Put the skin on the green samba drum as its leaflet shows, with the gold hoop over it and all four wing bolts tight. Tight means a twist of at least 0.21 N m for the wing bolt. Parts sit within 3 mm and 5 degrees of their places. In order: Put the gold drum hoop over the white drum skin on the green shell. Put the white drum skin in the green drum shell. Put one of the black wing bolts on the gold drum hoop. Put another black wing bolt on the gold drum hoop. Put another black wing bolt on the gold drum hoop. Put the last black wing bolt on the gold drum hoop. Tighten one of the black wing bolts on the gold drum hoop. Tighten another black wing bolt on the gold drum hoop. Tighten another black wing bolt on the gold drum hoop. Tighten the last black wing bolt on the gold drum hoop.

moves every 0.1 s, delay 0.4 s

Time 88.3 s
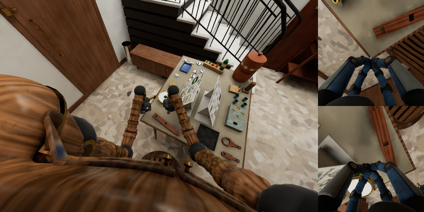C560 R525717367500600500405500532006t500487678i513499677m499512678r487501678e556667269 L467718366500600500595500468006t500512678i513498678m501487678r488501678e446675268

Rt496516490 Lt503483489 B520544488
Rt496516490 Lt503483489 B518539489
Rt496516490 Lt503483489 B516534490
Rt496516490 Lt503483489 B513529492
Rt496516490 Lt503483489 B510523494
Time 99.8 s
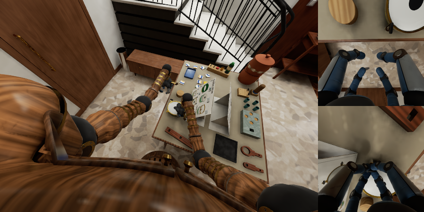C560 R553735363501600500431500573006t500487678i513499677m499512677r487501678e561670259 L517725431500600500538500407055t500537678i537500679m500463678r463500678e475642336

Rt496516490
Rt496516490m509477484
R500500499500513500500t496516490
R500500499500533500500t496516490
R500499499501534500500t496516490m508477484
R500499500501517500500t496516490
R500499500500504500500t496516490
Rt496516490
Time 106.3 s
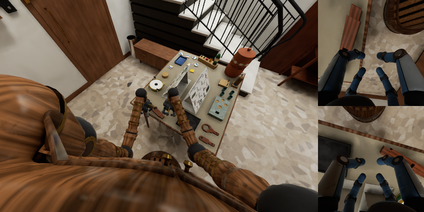C560 R525725368500600500456500590055t500463679i537500679m500537679r463500679e552667270 L468725367500600500538500407055t500537678i537500679m500463678r463500678e444675269

B494486504
B497493502
B499497501
B499494501
B498488503
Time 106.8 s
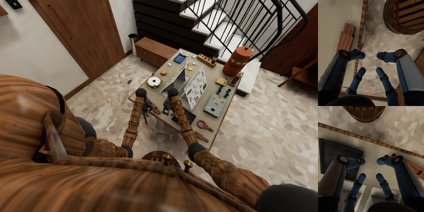C560 R525725368500600500456500590055t500463679i537500679m500537679r463500679e553667269 L468725367500600500538500407055t500537678i537500679m500463678r463500678e445675268

B498480505
B497473506
B496467507
B495462508
B495456510
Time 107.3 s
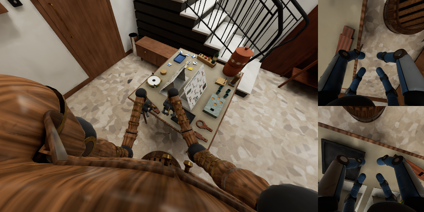C560 R526725367501600499456501590055t500463679i537500679m500537679r463500679e555667267 L469725366501600500538500407055t500537678i537500679m500463678r463500678e447675266

B495451511
B494446512
B493442513
B493438514
B493435515
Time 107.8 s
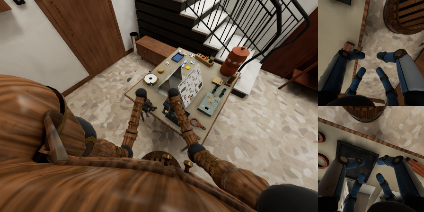C560 R526725367500600499456501590055t500463679i537500679m500537679r463500679e553667268 L469725367500600500538500407055t500537678i537500679m500463678r463500678e445675268

B493433515
B493431515
B493430516
B492429516
B492429516
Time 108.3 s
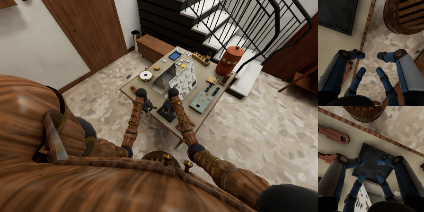C560 R526725367500600500456501590055t500463679i537500679m500537679r463500679e552667269 L469725367500600500538500407055t500537678i537500679m500463678r463500678e444675268

B492430516
B493431516
B493433515
B493436514
B493439513
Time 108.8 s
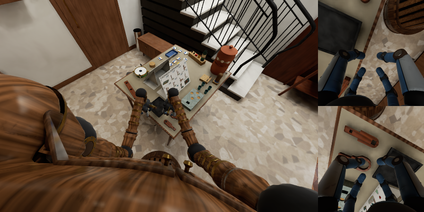C560 R525725367500600500456500590055t500463679i537500679m500537679r463500679e551667269 L468725367500600500538500407055t500537678i537500679m500463678r463500678e443675269

B494443513
B494447512
B494452511
B495458510
B496463508
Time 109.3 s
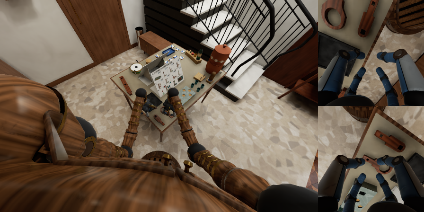C560 R525725367500600500456500590055t500463679i537500679m500537679r463500679e552667269 L468725367500600500538500407055t500537678i537500679m500463678r463500678e443675268

B496469507
B497475506
L499499499 B498482504
B499489502
B500495501
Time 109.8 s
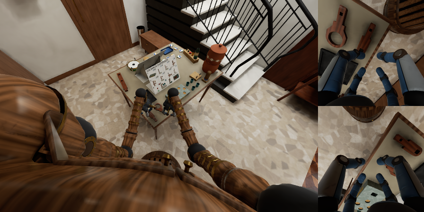C560 R525725367500600500456500590055t500463679i537500679m500537679r463500679e553667269 L468725367500600500538500407055t500537678i537500679m500463678r463500678e444675268

B502498501
B505497502
B510493503
B516489504
B520486505
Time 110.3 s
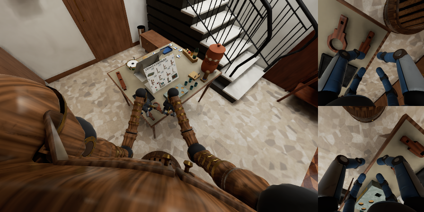C560 R525725367500600500456500590055t500463679i537500679m500537679r463500679e554667268 L468725367500600500538500407055t500537678i537500679m500463678r463500678e446675267

B524483506
B528481507
B532479508
B535476509
B539474510
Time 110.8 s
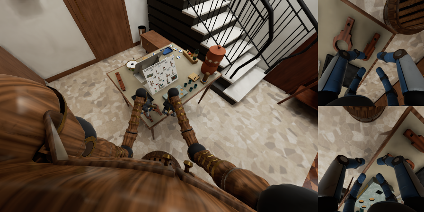C560 R526725368500600500456501590055t500463679i537500679m500537679r463500679e554667267 L469725367500600500538500407055t500537678i537500679m500463678r463500678e446675266

B542472511
B545469512
B547467513
B550467513
B552466513
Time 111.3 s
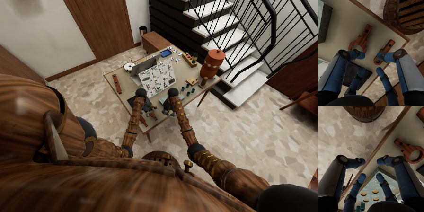C560 R526725368500600500456500590055t500463679i537500679m500537679r463500679e553667267 L469725367500600500538500407055t500537678i537500679m500463678r463500678e445675266

B553464514
B554464514
B554464514
B555463514
B555463515
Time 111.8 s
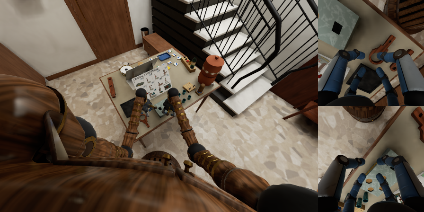C560 R526725367500600500456501590055t500463679i537500679m500537679r463500679e552667266 L468725367500600500538500407055t500537678i537500679m500463678r463500678e444675265

B554463514
B553464514
B552465514
B550466513
B548467512
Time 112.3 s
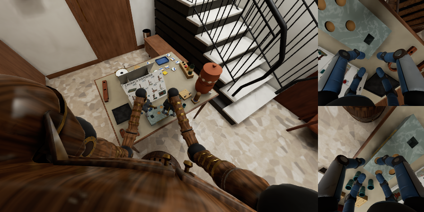C560 R525725367500600500456500590055t500463679i537500679m500537679r463500679e552667266 L468725367500600500538500407055t500537678i537500679m500463678r463500678e444675265

B546469512
B543471511
B540473510
B537475510
B533478509
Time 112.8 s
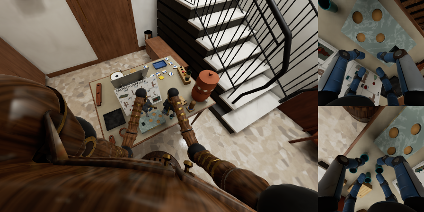C560 R525725367500600499456501590055t500463679i537500679m500537679r463500679e552667266 L468725367500600500538500407055t500537678i537500679m500463678r463500678e444675265

B529480508
B526483507
B522486506
B517489504
B512491503
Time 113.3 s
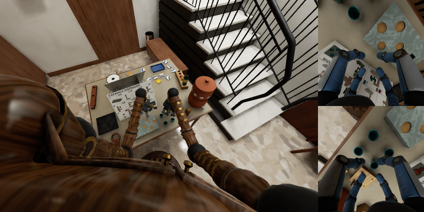C560 R525725367500600499456501590055t500463679i537500679m500537679r463500679e553667266 L468725366500600500538500407055t500537678i537500679m500463678r463500678e445675265

B507494502
hold
hold
hold
hold
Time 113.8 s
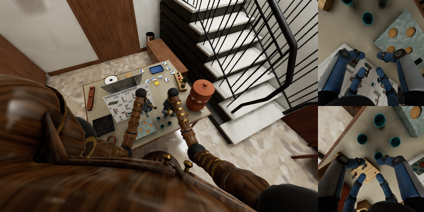C560 R525725367500600499456501590055t500463679i537500679m500537679r463500679e554667267 L468725366500600500538500407055t500537678i537500679m500463678r463500678e446675265

hold
hold
hold
hold
hold
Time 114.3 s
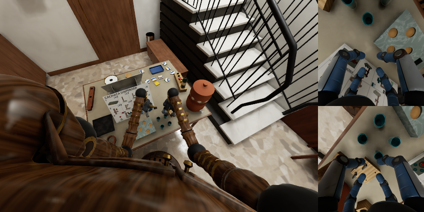C560 R526725367500600500456501590055t500463679i537500679m500537679r463500679e555667268 L468725367500600500538500407055t500537678i537500679m500463678r463500678e447675267

R500497486
R500495473 L503499499500499500500
R504494461 L513499500500495500500
R509493455 L525499500500491500500
R517496454 L537499501500488500500
R525498456 L544499502500485500500
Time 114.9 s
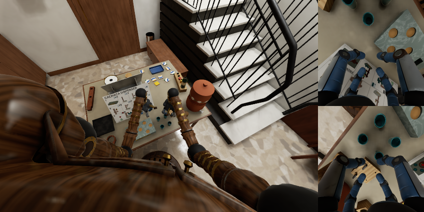C560 R525725365500600500456500590055t500463679i537500679m500537679r463500679e555668266 L468725367500600500538500407055t500537678i537500679m500463678r463500678e447675266

R532500460 L546499502500483500500
R537501465 L547499502501483500500
R541503469 L546499502501484499500
R543504472 L546499502500484499500
R545504476 L546499503500483499500
